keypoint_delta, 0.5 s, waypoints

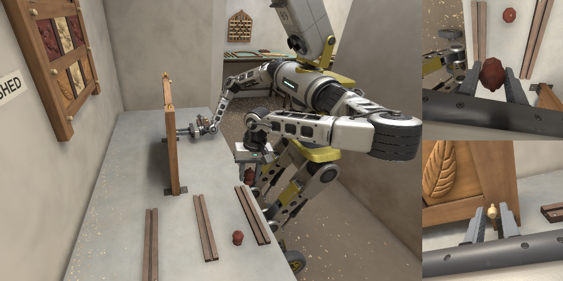R -178 634 1113, -98 1 -21, -21 -1 98, 24. L 137 473 545, 0 100 0, -100 0 -3, 37. Base. Camera 695, 1 53 85, 100 -3 0

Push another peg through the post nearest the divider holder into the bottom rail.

R522501504 L500500500510500500490500500 B500500500
